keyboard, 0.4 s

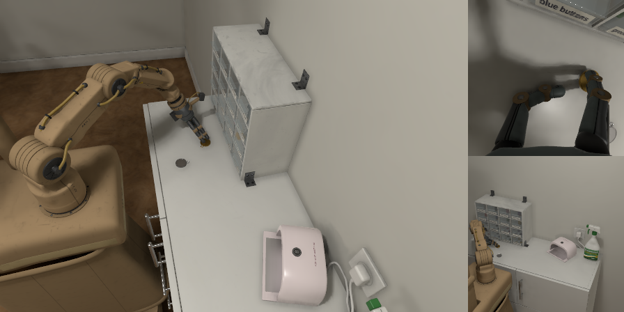R -73 766 758, 45 89 0, 47 -24 -85, 34, tips 0 17 102, 10 63 123, -10 67 121. Camera 766, 6 76 64, 100 -8 0

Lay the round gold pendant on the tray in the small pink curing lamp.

> a29 r2 s10 j4 x2
